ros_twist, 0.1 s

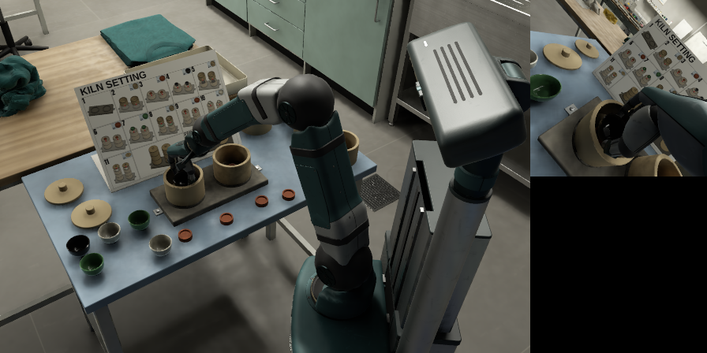R 467 -333 86, 0 0 -100, 75 -66 0, 33, tips 15 14 124, 15 79 125, 7 44 63. Base. Camera 156 680 1006, 7 -75 -66, -100 -9 0

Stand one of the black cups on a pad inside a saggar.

twist: {linear: {x: -0.001, y: 0.001, z: 0.008}, angular: {x: 0.00, y: 0.00, z: 0.00}}
gripper: {position: 0.031}
thumb: {thumb_x: 0.000, thumb_y: -0.040, thumb_z: 0.000}
index: {index_x: 0.000, index_y: 0.041, index_z: 0.000}
middle: {middle_x: 0.000, middle_y: -0.018, middle_z: -0.002}
cmd_vel: {linear: {x: 0.000, y: 0.000}, angular: {z: 0.00}}
